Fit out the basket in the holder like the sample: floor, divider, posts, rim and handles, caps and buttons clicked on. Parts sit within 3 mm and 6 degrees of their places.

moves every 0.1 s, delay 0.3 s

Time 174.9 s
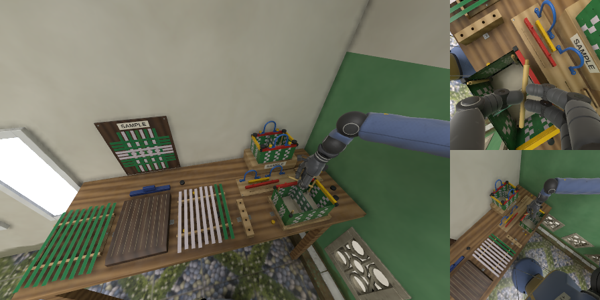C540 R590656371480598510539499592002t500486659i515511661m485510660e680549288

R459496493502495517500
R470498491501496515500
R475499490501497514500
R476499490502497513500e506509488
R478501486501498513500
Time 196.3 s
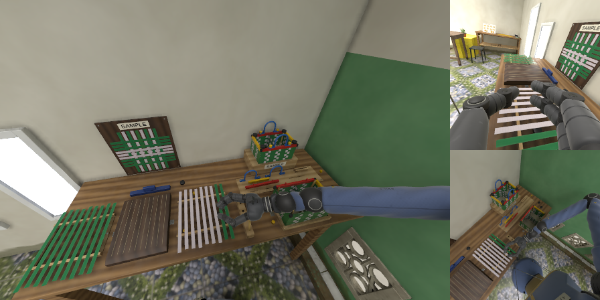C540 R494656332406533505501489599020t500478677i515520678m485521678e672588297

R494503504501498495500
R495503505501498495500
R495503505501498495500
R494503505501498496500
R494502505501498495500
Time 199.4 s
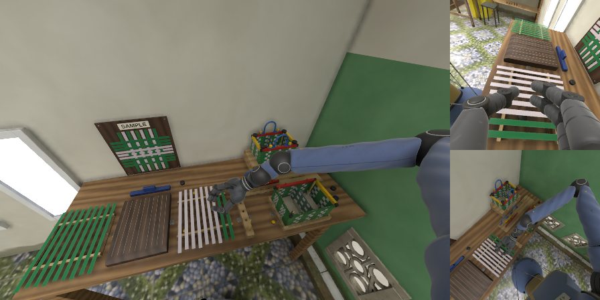C540 R484661344427568494478485596020t500478677i515520678m485521678e648570332

R500497496501497495500
R500497496501498495500
R501498495502497494500
R502498494502497494500
R502498494502497494500
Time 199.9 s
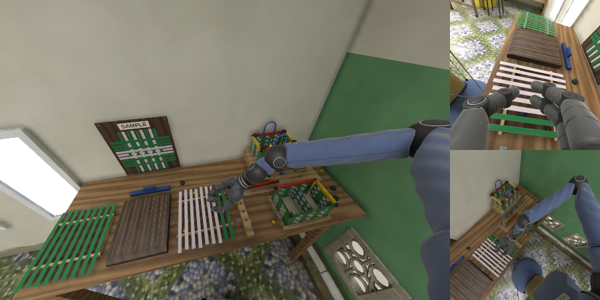C540 R484660343432573493473484595020t500478677i515520678m485521678e644566335

R504498494502497494500
R505498494502497494500e493484506
R506499493502497494500
R507500492502496493500
R509500492502496492500
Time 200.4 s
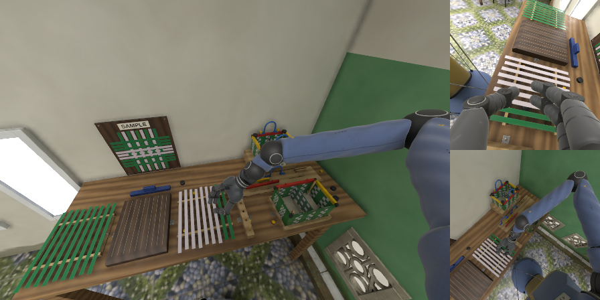C540 R486660340441581492466484593020t500478677i515520678m485521678e639558340

R509500492502496492500
R510501493503496493500
R512501493503496493500
R514501493503496492500
R515501493502496492500
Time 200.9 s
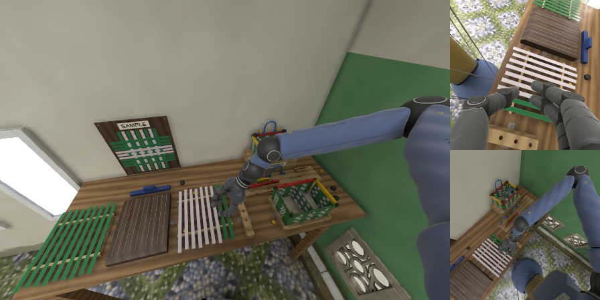C540 R491660337451587491459486590020t500478677i515520678m485521678e635552343

R516502492502496491500e493485504
R518502493503496491500e490483504
R519501494503495491500
R521501494503495490500
R522502494503495490500
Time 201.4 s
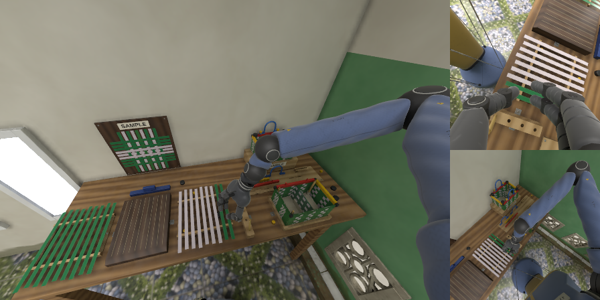C540 R499661334463593492451488586020t500478677i515520678m485521678e631545345

R523501495503495490500
R525501495503495490500
R526501496503495490500e491484502
R526500496503495489500
R524499497503496490500
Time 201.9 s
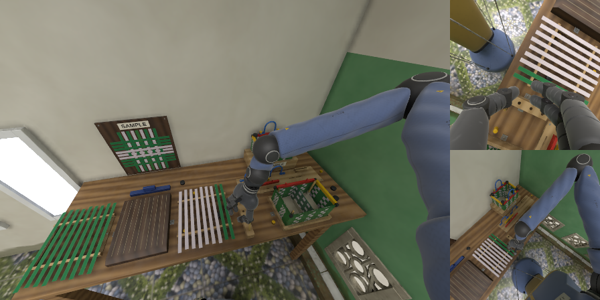C540 R511663331479598495442492581020t500478677i515520678m485521678e627538347

R520499497503496492500
R516499498502497494500
R512498499501498495500
hold
R500499499
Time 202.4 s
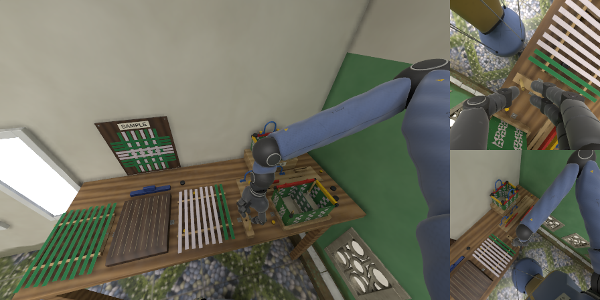C540 R525664329495600499435497576020t500478677i515520678m485521678e623532348

hold
R499499499
R499500500
R496505502501500499500
R493512504
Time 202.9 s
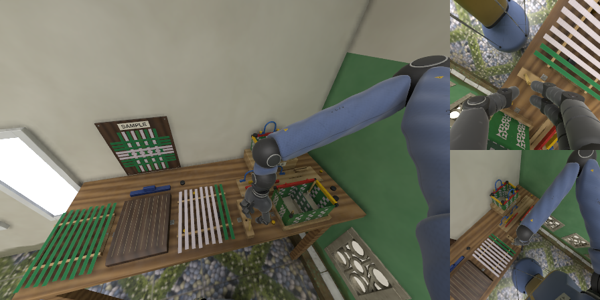C540 R528664329499600500433500574020t500478677i515520678m485521678e622530348

R493516503
R497518501e498513503
R499515499e501512501
R500510498
R499504498
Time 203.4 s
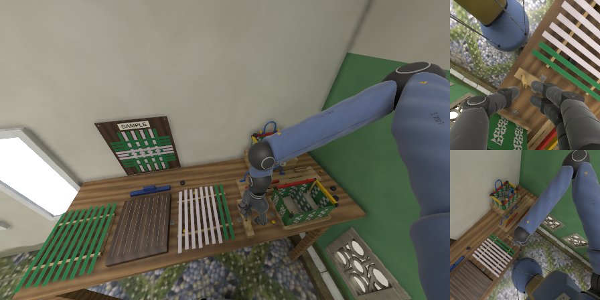C540 R527669331500600500433500574020t500478677i515520678m485521678e619534351

R499501499
hold
hold
Rt500505500i500495500m500495500
Rt500506500i500494500
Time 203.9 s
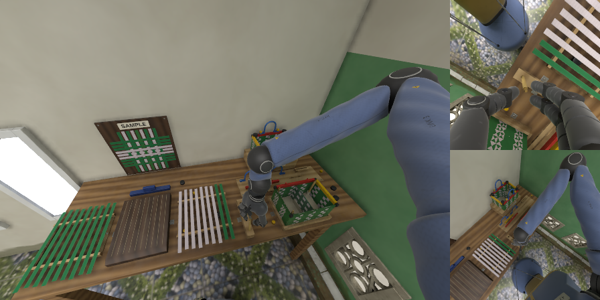C540 R527673331500600501433500575020t500478677i515520678m485521678e618537352

Rt500506500m500494500
Rt500506500i500494500m500494500
R498499499t500506500i500494500m500494500
Rt500506500i500494500m500494500
Rt500503500i500497500m500494500
Rt500504498i500495498m500497499
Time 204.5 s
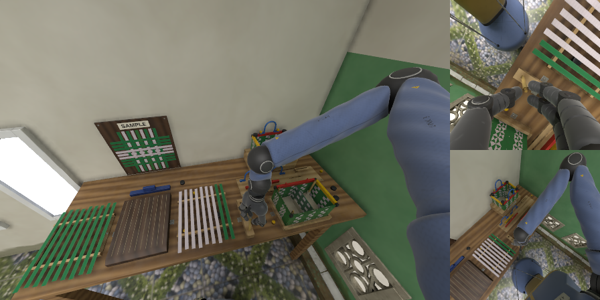C540 R527673331500600501433500575008t500484677i515515678m485515678e618537352

R499497499t500511494i500490495m500493496
R499490499t500518491i500485493m500489494
R499482499t500519490i500484492m500489494
R499476499i500483492
R499475499t500516492i500482492
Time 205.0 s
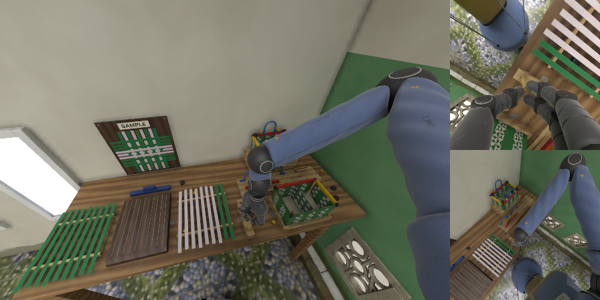C540 R527672331500600501433500575000t500489676i515512679m485506676e618536352

R499483499m500494497
hold
R499499499
hold
R499497499
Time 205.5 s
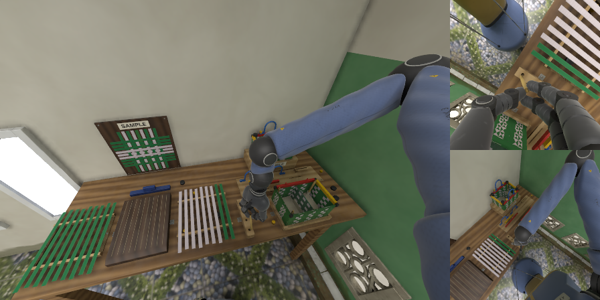C540 R527663331500600501433499574000t500491675i515512678m485502674e620530350

R500487499500503500500e506488494
R502474499500506500500
R509461500501509500500
R517455502502512500500
R529455504502514501500e545470459
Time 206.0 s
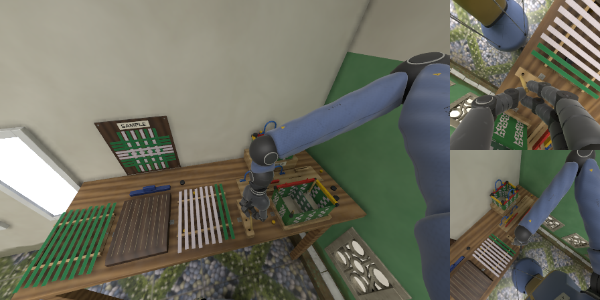C540 R527661331500600501434500576000t500491675i515512678m485502674e620527349

R538462505501515501500e554477452
R546470506501516501500e558489447
R549478508502517500500e558499446
R552485508502517500500e556507444
R553489508502517500500t500515493i500481491e553513443
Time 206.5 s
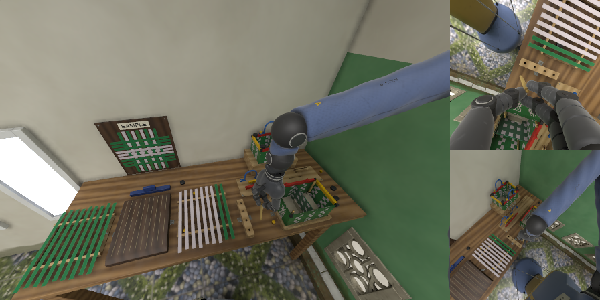C540 R539641333499600503452496588000t500491675i515512678m485502674e638512332

R554493508502517500500e550517442
R554496507502518500500e544521443
R555497508502518500500e541524442
R554497508502518500500e535525444
R554497508502518499500e531525447
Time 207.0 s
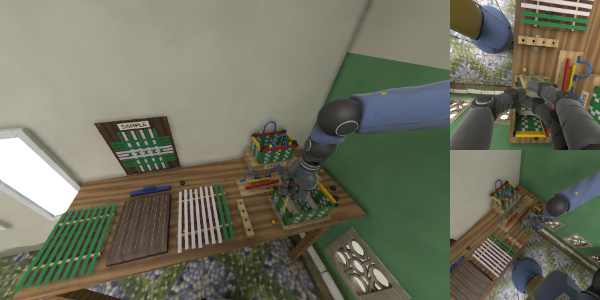C540 R569633338498600507485493599000t500491675i515512678m485502674e670518297

R554497508502517499500e528527448
R554497509503516499500e523528451
R555498508502516499500e521528452
R554497508502516500500e515526457
R554498509502515500500e513524459
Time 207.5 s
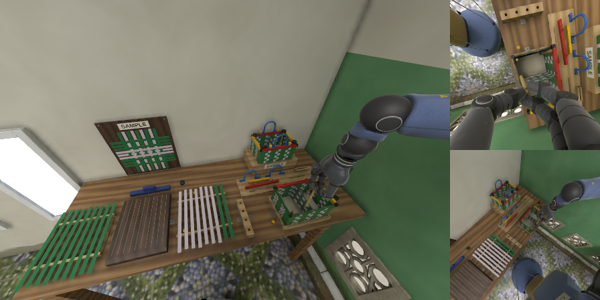C540 R595632342499599510514490599000t500491675i515512678m485502674e682528274

R549503508502513499500
R541509507502511499500
R527520504501508498500
R514531502501505498500
R504541500501503499500
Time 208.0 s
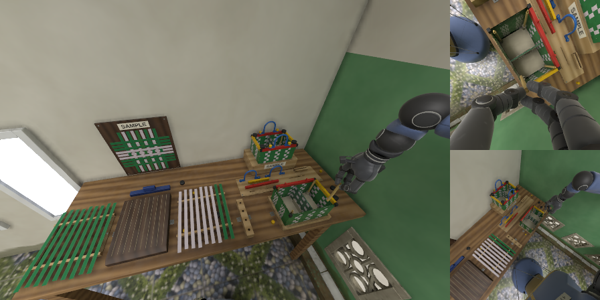C540 R626633346500599513542488590000t500491675i515512678m485502674e690543251

R500545499
R499542499e500507502
R499535499
R498525499
R498518498e501510499
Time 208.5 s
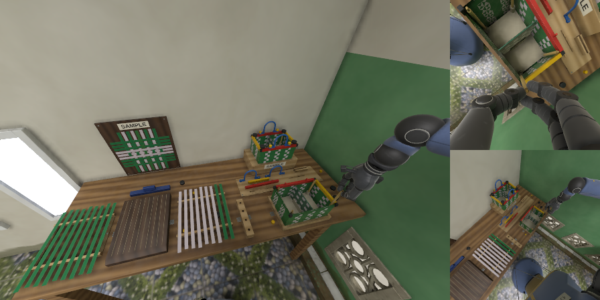C540 R632650347502599514548487587000t500491675i515512678m485502674e691547250

R498509499e501509498
R499502499
hold
Rt500514494i500480491
hold
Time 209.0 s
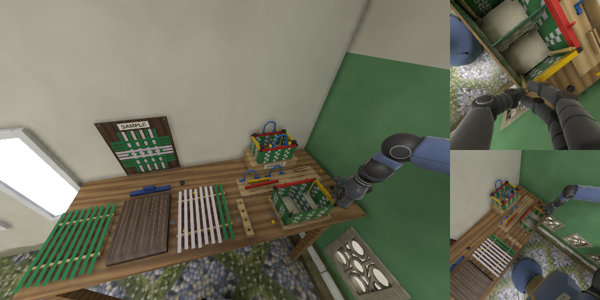C540 R632664347502599514548487587000t500491675i515512678m485502674e691550252

hold
R499499500
R499501501
R499502501
R499502500
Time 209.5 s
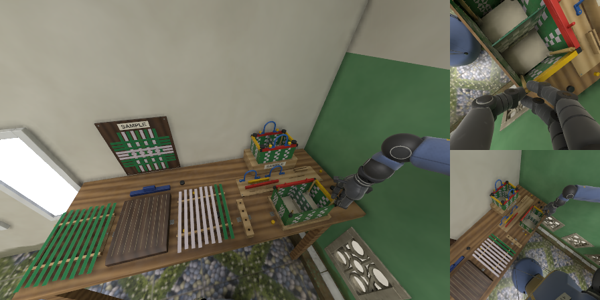C540 R632663347502599514548486587000t500491676i515512678m485502674e691550252

R499501499
R499500499e501507497
R499500499
R499502499
R499502500
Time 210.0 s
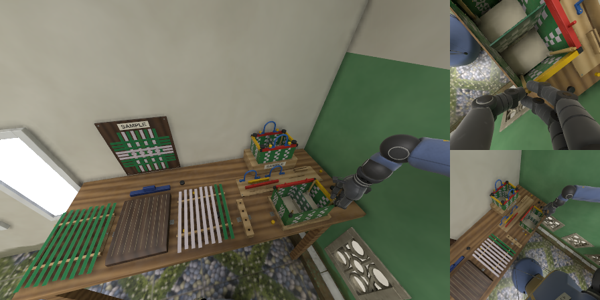C540 R632665348502599514548486587000t500491676i515512678m485502674e691551253

R498502499
R498501499
R499501499
R499501499
hold
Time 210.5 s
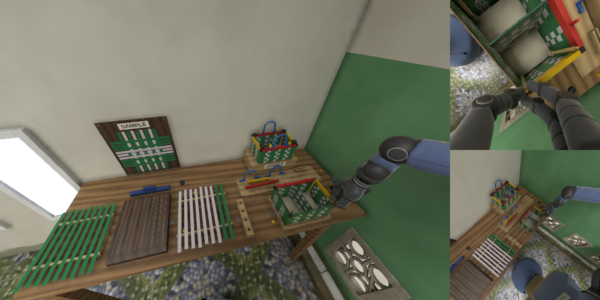C540 R632666348502599514548486587000t500491676i515512678m485502674e690551253

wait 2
R499498499
Rt500511495i500484493m500495498
Rt500504498i500494498m500498499
Rt500499500i500501500m500501500
Rt500498500i500502500m500502500
Rt500497500i500503500m500504500
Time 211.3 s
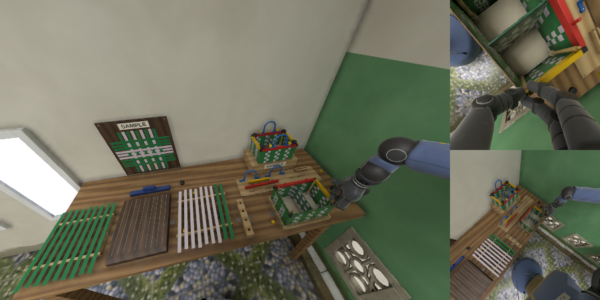C540 R632667348502599514548486587000t500491676i515512678m485502674e691552253

Rt500496500i500504499m500505500
Rt500493500i500505499m500509502
Ri500503499m500510502
Ri500501500m500509503
hold
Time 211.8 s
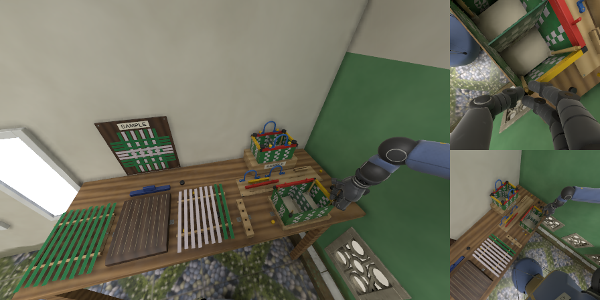C540 R632667348502599514548486587001t500487676i515516679m485505675e691552253

Ri500499500
hold
R499498499m500501500
hold
hold
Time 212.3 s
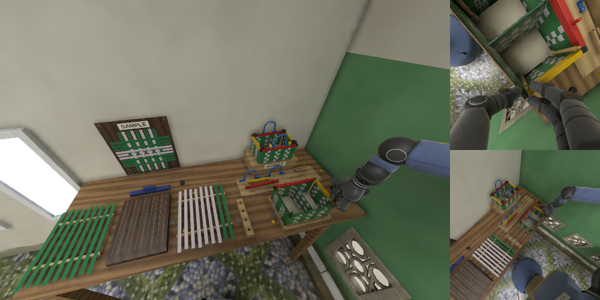C540 R632667348502599514548486587013t500481676i515518678m485516678e691552253

R499498499
hold
hold
hold
hold
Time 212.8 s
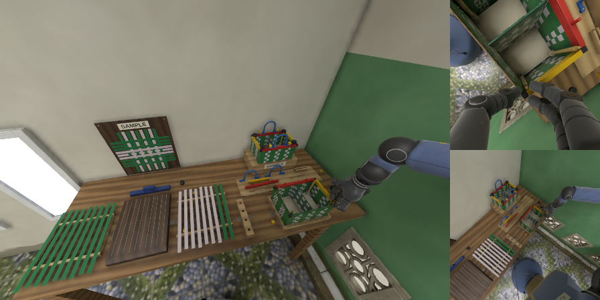C540 R632667348502599514548486587014t500481676i515518678m485517678e691552253

hold
R498496499t500497500i500503500m500504500
R498494499
R497486500501499500500
R496478503501497499500i500501500
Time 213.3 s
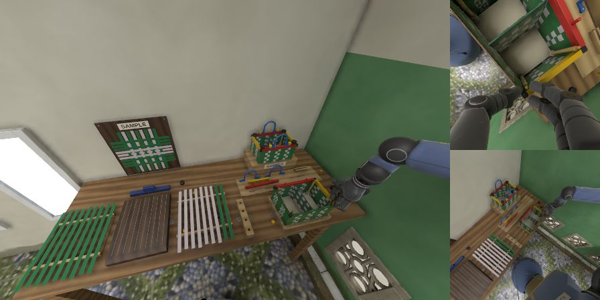C540 R632667348502599514548486587014t500481676i515518678m485517678e691552253

R488478514502495499500
R479484527503493499500
R472492537504491499500
R468499542504489498500e489487543
R466502544505487498500e486487545
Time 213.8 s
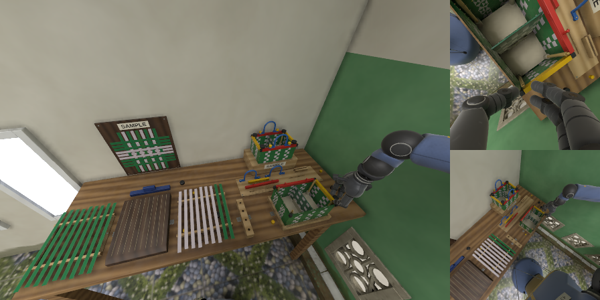C540 R630660351502599517544484588020t500478676i515521678m485521678e690550254

R466502544506487498500
R467503543507487499500
R468502543507486499500
R468503543507486499500e483498536
R467503544507486499500e483498534
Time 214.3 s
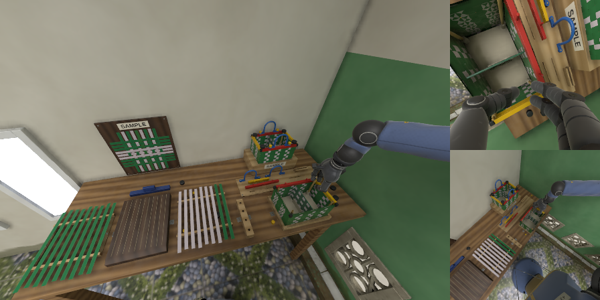C540 R615659372502597524525477594020t500478676i515521678m485521678e683543278

R467503544507487499500e481501535
R468505543506487499500e482504532
R470507541506488499500e482506530
R474511538506489499500e483509527
R479514532505491499500e485510523
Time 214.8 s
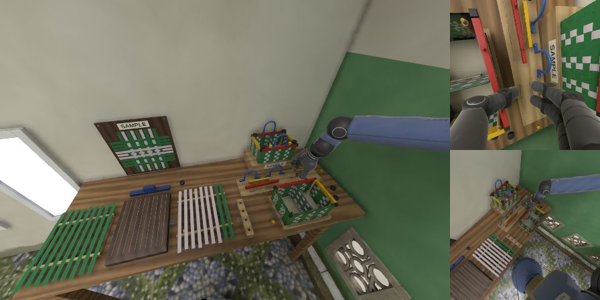C540 R598662396497594534501466594020t500478676i515521678m485521678e674542298

R485516524504493499500
R491515516503495500500
R496513509503497500500
R499506504
hold
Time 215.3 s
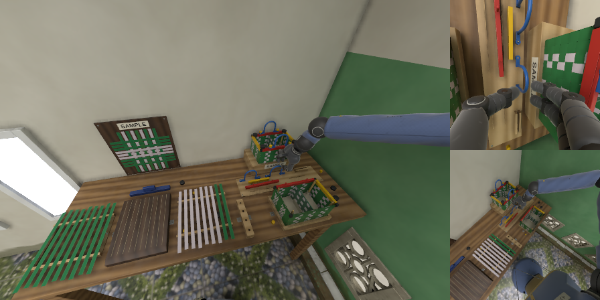C540 R586670416492591540483460590020t500478676i515521678m485521678e664546314

hold
hold
R500506501
R501514503500501501500
R500517505e495508507
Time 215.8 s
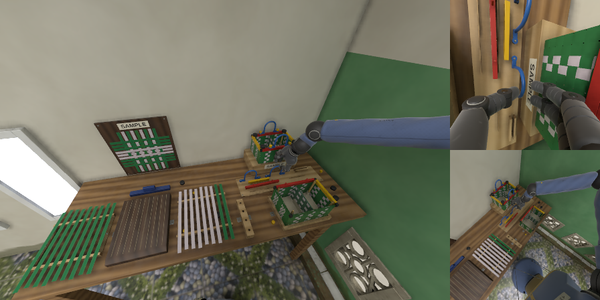C540 R585672418492591542481458589020t500478676i515521678m485521678e663547315

R499514506e494508509
R497510504
R498507502
R499503501
hold
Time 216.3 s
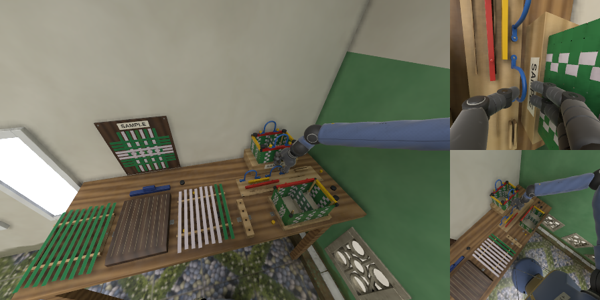C540 R585679420491591541482458589020t500478676i515521678m485521678e662550317

hold
hold
Rt500504500i500495500m500496500
hold
Ri500495500m500496500
Rt500504500i500495500m500496500
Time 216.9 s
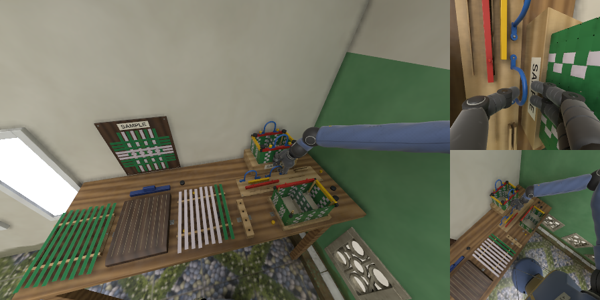C540 R585682421491590542482457589019t500479676i515520678m485520678e661552318

Rt500504500i500495500m500496500
Ri500495500m500496500
Rt500504500i500498500m500496500
Rt500499500i500500499m500495500
Rt500503499i500497499m500498499
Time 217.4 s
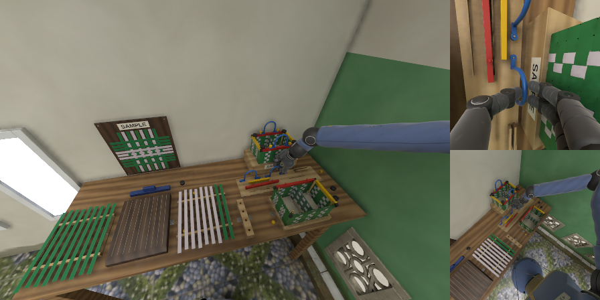C540 R585682421491590542482457589007t500484676i515513678m485515678e661552318

Rt500508497i500492497m500495498
Rt500514494i500488496m500492496
Rt500514494m500491496
Rt500514494i500488496m500490496
Ri500488495
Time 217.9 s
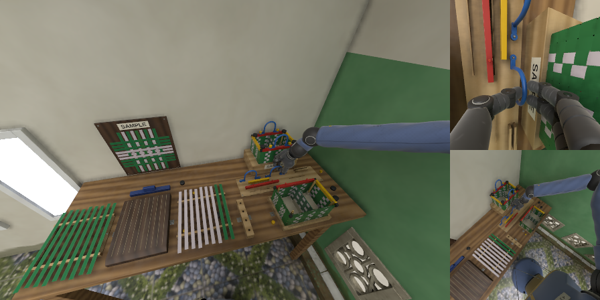C540 R585682421491590542482457589005t500485676i515512678m485513678e661552318

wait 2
R499493499
R499488498
R499484496
R500485495
R500489496
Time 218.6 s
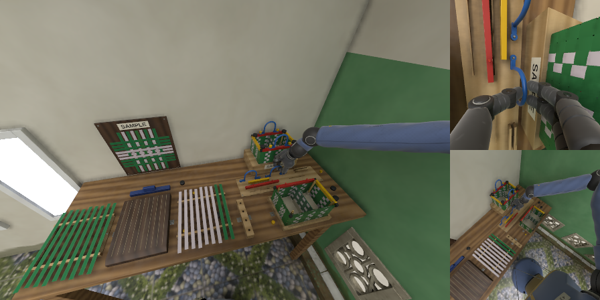C540 R585681421491590542482457589003t500486676i515512678m485512678e661552317

hold
hold
hold
R500489492e504493494
R503477483
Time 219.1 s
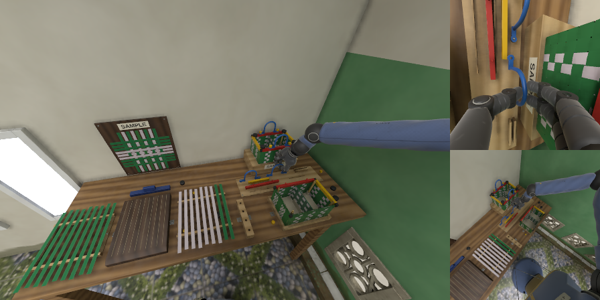C540 R586676420491590542482457589003t500486676i515512678m485512678e663550316

R506466473501500500500
R509462465501500500500
R510460461502500501500e525489460
R510460460
R510460460501500501500
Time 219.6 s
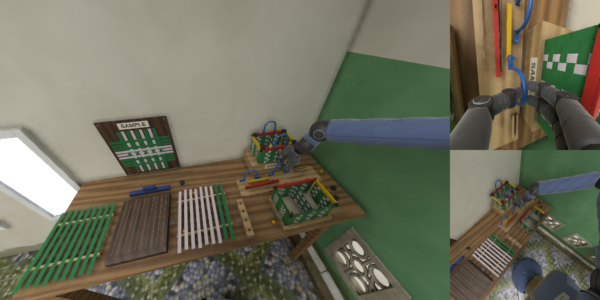C540 R587668413491590542482457588003t500486676i515512678m485512678e667545309

R510461461501500500500
R509465463501500500500
R508470466e516499462
R507479471500500500500e513500467
R505488477500500500500e511503472
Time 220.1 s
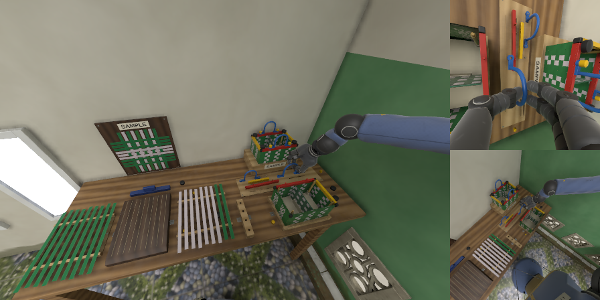C540 R592648394490588546483453587003t500486676i515512678m485512678e679541287

R503501485e508507481
R501510493500500500500e504508491
R499508498
R499502499
hold
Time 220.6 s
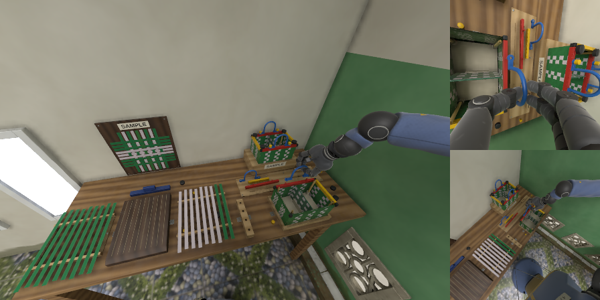C540 R596640380489588547483452586003t500486676i515512678m485512678e685542273

hold
hold
hold
R498500499
R497501499
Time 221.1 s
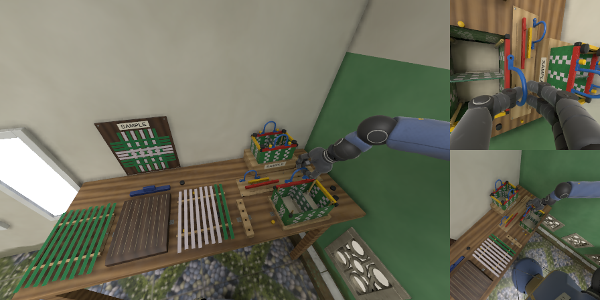C540 R596642380489588547483452586003t500486676i515512678m485512678e685542272

R497501499
R498500499
R499500499
R499500499
R499500499
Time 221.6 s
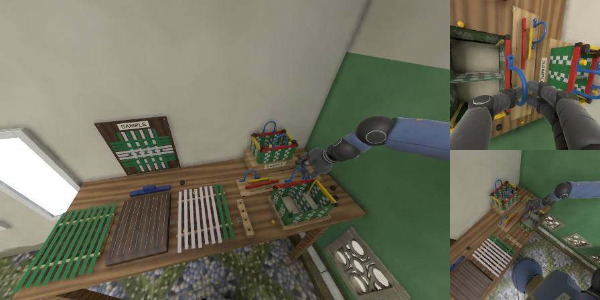C540 R596643380489588547483452586003t500486676i515512678m485512678e685543273

R499500499
R499501499
R499502499
R498503499
R498504499
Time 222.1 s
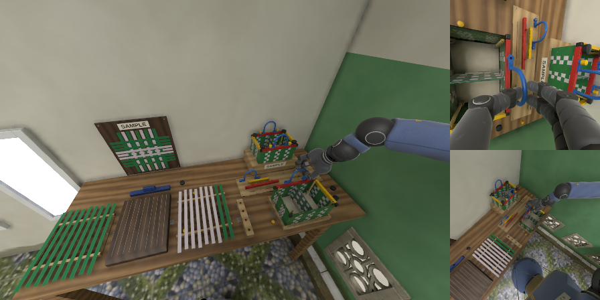C540 R596644380489588547483452586003t500486676i515512678m485512678e685543273

R499504499
R499503499
R499503498
R499503498
R499502499
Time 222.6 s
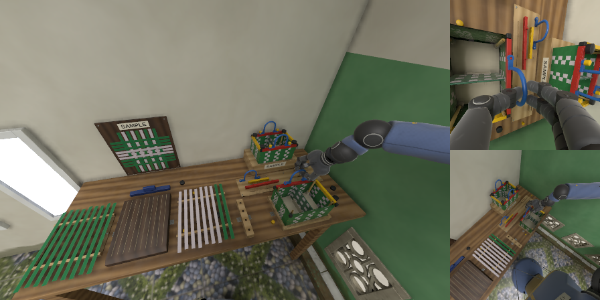C540 R596647380489588547483452586003t500486676i515512678m485512678e685544273

hold
hold
hold
Rt500507497i500494498m500495498
Rt500499500i500499500m500499500
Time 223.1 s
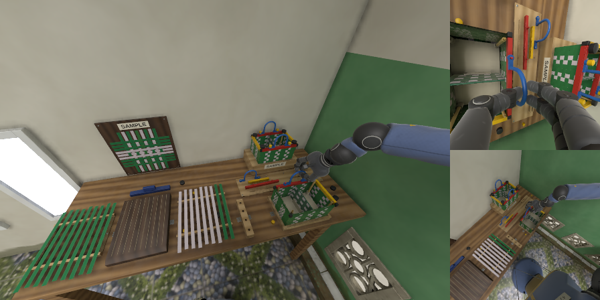C540 R596648380489588547483452586003t500486676i515512678m485512678e685545273

Rt500498500i500502500m500502500
Rt500497500i500503500m500503500
Rt500497500i500504500m500504500
Rt500492500i500509500m500508500
Rt500492500i500510500m500509500
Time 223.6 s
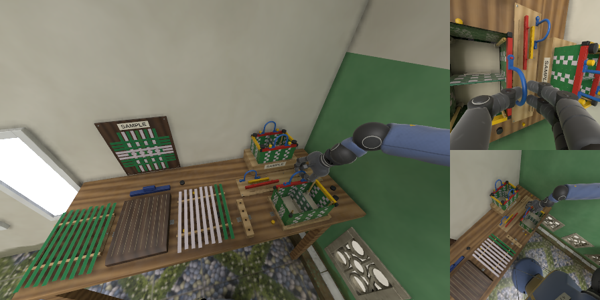C540 R596648380489588547483452586007t500484676i515513678m485514678e685545273

Rm500507500
hold
hold
hold
hold
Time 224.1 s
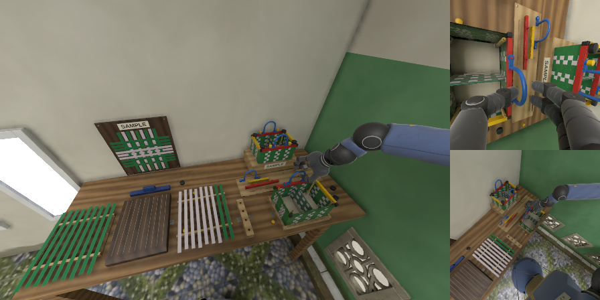C540 R596648380489588547483452586025t500475676i515523678m485523678e685545273

R499492496
R500482491499500500500
R500472490498500499500e503492490
R499464493497500499500e499485497
R493468503495500499500
R487480516494500498500
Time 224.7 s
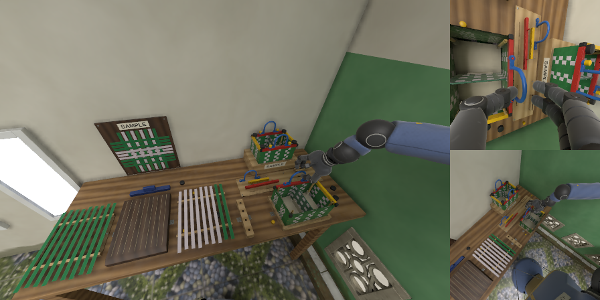C540 R596644378489588546483453587027t500475676i515524678m485524678e686544271

R481496529493500498500
R478511539491500497500
R477523541490499497500e466489564
R478532537490499497500e464495561
R482538530491500497500e465502554
